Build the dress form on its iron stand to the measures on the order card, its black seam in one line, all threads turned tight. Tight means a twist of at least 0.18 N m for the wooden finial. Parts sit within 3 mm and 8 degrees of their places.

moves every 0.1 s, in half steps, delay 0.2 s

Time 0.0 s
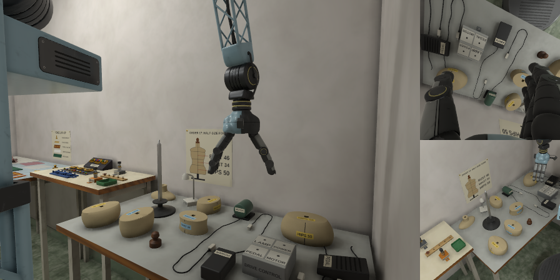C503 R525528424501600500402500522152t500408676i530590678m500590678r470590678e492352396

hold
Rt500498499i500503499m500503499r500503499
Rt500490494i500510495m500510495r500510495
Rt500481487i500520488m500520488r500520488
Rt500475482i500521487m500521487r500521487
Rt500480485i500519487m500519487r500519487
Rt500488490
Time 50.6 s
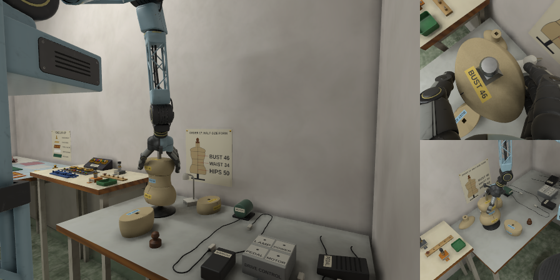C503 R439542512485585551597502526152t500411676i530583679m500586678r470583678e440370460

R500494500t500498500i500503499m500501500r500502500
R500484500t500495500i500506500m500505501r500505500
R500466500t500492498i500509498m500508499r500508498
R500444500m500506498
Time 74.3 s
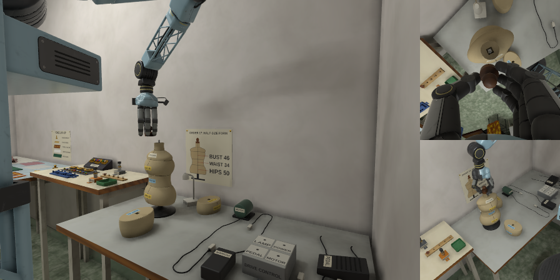C503 R427501509501600498533498405033t500469676i530519677m500525679r470518677e490378431

R542506516498500496500
R528510508498500498500
R514514504498500498500e506516504
R504516502
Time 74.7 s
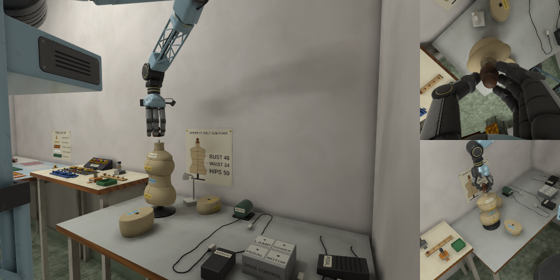C503 R435502512504600496533495406033t500469676i530519677m500525679r470518677e490379431

R502516500
R500516500
R498514500
R500512500
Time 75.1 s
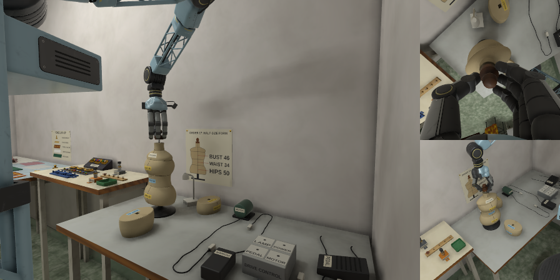C503 R437506512504600495533494406033t500469676i530519677m500525679r470518677e491382432

R500510500
R500508498
R500506500
Rm500492498
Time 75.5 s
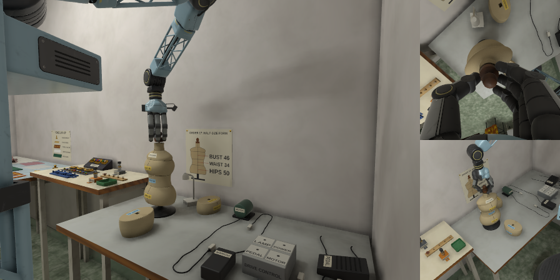C503 R436508513504600495533494406033t500469676i530519677m500525679r470518677e491383433

Rt500507498i500497499r500499500
Rt500508498i500496499m500491498
R500502500500502500500t500510497i500495498m500490497r500498499
R500502500500516500500
R500502502500532500500t500510497m500489497r500498499
R500500504500550500500t500509498i500496499m500490497r500499500e494494502
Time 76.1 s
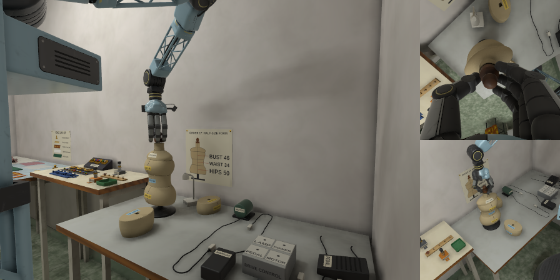C503 R436509513504600495533494406032t500470676i530518677m500525678r470517677e491383433

R500500506500566500500t500510498i500495499m500489497r500499500
R502500506500582500500
R502502506500592500500e486482504
R504502506500596500500t500510497
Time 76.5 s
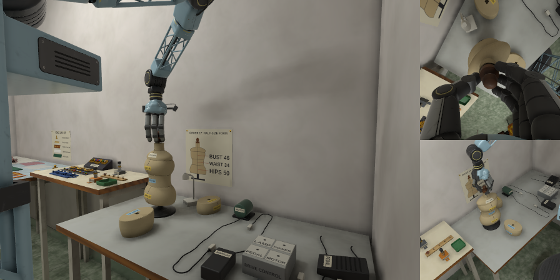C503 R436509514502600494491494401031t500470676i530518677m500525678r470515676e488380434

R504502506498596500500e484480504
R506502506498596500500
R506502504500596500500e482474500
R508502502500596498500
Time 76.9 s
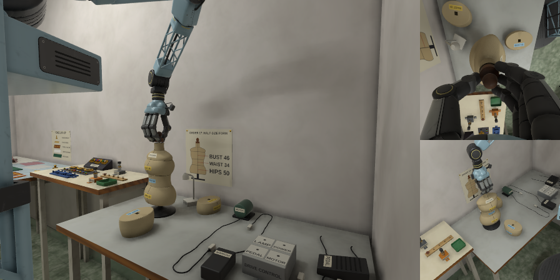C503 R436509515498600494435494425031t500470676i530518677m500524678r470515676e486377435

R508502502500596500500
R508502500500596500500e474466500
R508500498500596500500e472468500
R508502498498596500500e466464502
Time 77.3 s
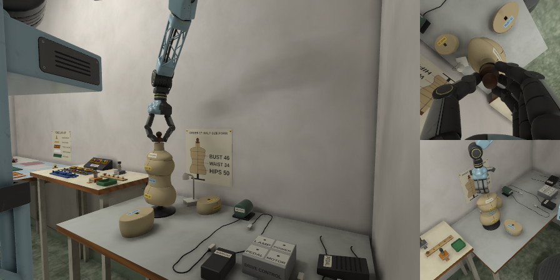C503 R438509516494600497401494486031t500470676i530518677m500524678r470515676e480370435

R508502496498594500500e460462504
R506502496500592498500e456460506
R506502494500594498500
R506502494500596500500
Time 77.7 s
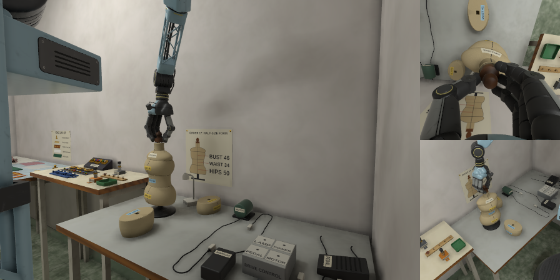C503 R440509516494600502421494561031t500470676i530518677m500525678r470515676e471360435

R504502492500596500500
R504502492500596498500
R502502492498596498500
R502502492498596498500e434474516
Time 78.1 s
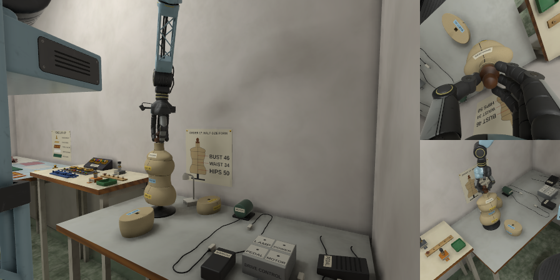C503 R441509514496600506480494598031t500470676i530518677m500525678r470515676e458352438

R500502492500598498500
R500502492500600498500
R498502492498600498500
R498502494498600498500
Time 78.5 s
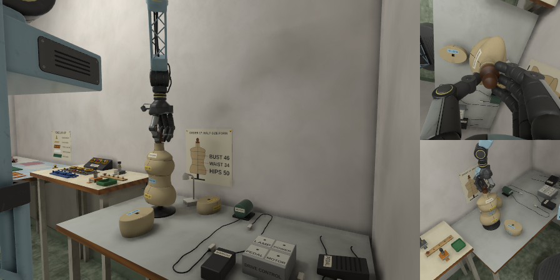C503 R441509513500600507542494591031t500470676i530518677m500524678r470515676e447347440

R496502494500600498500
R496502494500600498500e434498516
R494502496500602498500
R496502498498602498500
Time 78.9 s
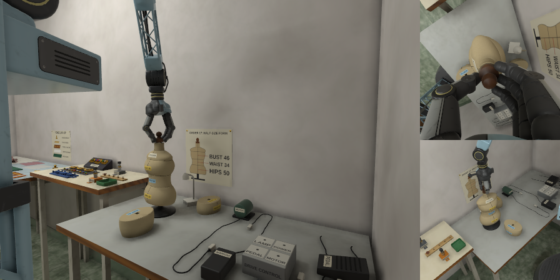C503 R440509512504600505592494538031t500469676i530517677m500523678r470515676e431345444

R494502500498600498500
R494502502500600498500
R496502502500602498500
R498502504500602498500e452516518
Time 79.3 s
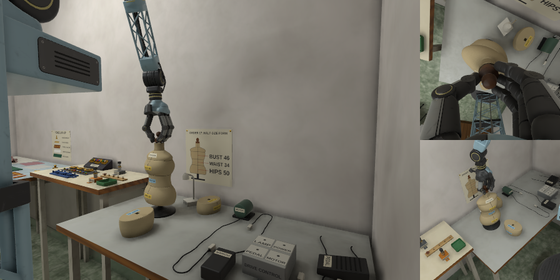C503 R438509511506600500593494465031t500469676i530517677m500523678r470515676e418345448

R498502506498600498500
R500502506498598500500
R500502506500590500500
R502502506500578498500
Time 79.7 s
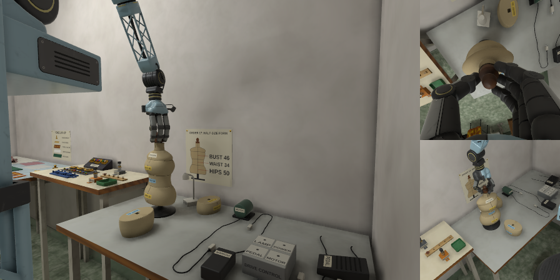C503 R436509512505600496544494410031t500469676i530517677m500523678r470515676e407348451

R502502504498560498500
R502502502498542500500e466516512
R504502500500522500500
hold
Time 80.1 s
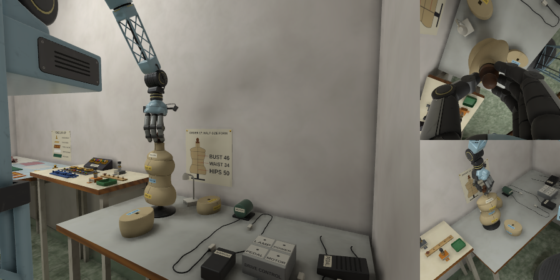C503 R436509514501600494487494401031t500469676i530517677m500524678r470515676e399351454

hold
R506502498498500500500t500507498i500496498m500492498e490506504
R504502498498502500500t500502499i500499499m500497499e484508506
R502502500498502500500t500499500i500501500m500501500e482508506
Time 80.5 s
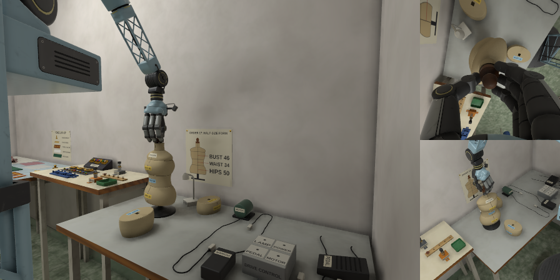C503 R436509514501600494477495403031t500470676i530517677m500524678r470515676e395352455

R504502498r500501500e486506504
R504502496500482500500t500499500i500501500r500502500e498500498
R502502494500462500500m500500499
R502500494500444500500t500497500i500503500m500501499r500504500
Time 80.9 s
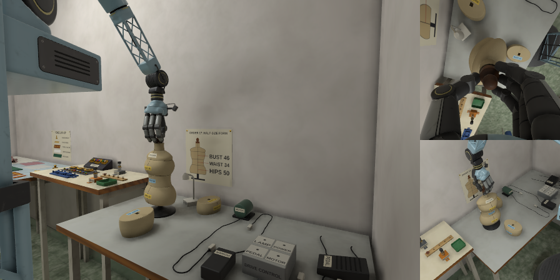C503 R436509514501600494475494403035t500468676i530518677m500527679r470515676e393354456

R500502494500430502500t500493500i500509501m500507499r500510501
R502500492500414502500t500489500i500516501m500511500r500517502
R502500492502400502500t500492500i500514501m500508500r500515502
R504500492502396502500t500497500r500510501
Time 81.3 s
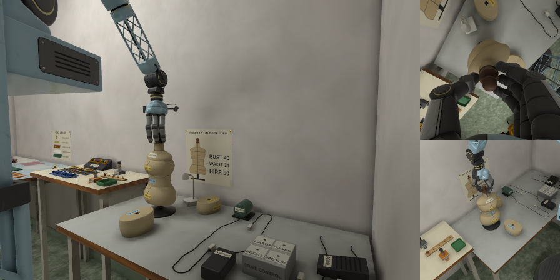C503 R437509513503600495512494401041t500465676i530522677m500529678r470520676e397351454

R506500492500396504500t500501500i500504500r500505500
R508500496500396504500t500502500e570484484
R508500498500396504500t500503500e574488484
R508500498500398504500e572492482
